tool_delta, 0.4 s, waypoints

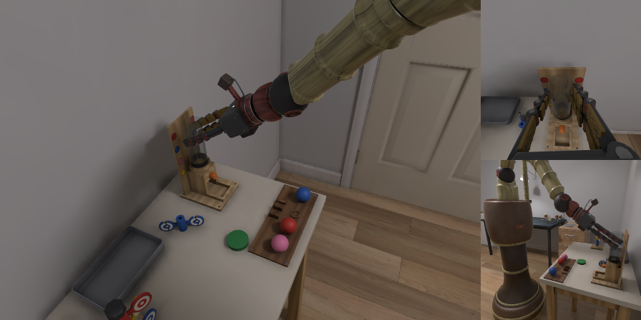R -140 465 638, -77 54 33, 39 0 92, 46. Camera 667, -4 66 75, 100 7 0

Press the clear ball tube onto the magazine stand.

R486498505500497501488
